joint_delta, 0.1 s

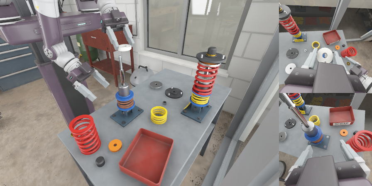R joints -24 30 73 90 1 -57 -1, 384 -45 165, 64 28 -72, 40 -91 1, 94. L joints -17 6 47 122 0 -39 0, 428 79 332, 68 -20 -71, -29 -96 0, 54. Torso joints 826. Base. Camera 838 -279 479, -57 59 -57, 74 67 -4

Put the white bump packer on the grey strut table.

R451551479443483527502500 L548541560487507414494490 B500500500
